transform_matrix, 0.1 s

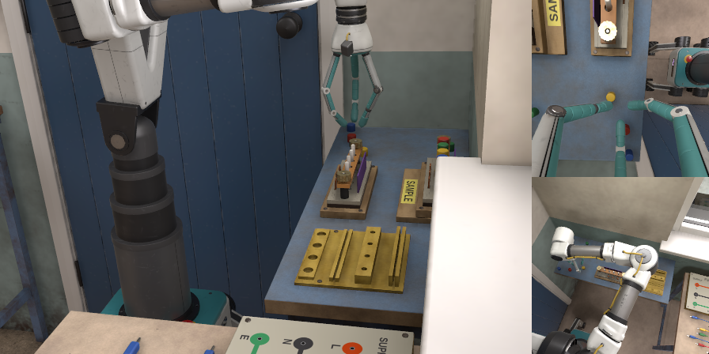R 471 74 77, 0 -1 -100, -88 47 -1, 27, tips 0 -20 200, 17 10 200, -17 10 200. Base. Camera 668 -1287 569, -25 88 -41, 97 25 -7
matrix: -0.472 -0.882 0.003 0.471 -0.882 0.472 -0.009 0.074 0.006 -0.007 -1.000 0.077; gripper: 0.027; thumb: 0.000 -0.020 0.200; index: 0.017 0.010 0.200; middle: -0.017 0.010 0.200
base: 0.000 0.000 0.000

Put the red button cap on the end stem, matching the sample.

matrix: -0.668 -0.745 0.003 0.459 -0.745 0.668 0.001 0.132 -0.002 -0.001 -1.000 0.056; index: 0.018 0.009 0.199
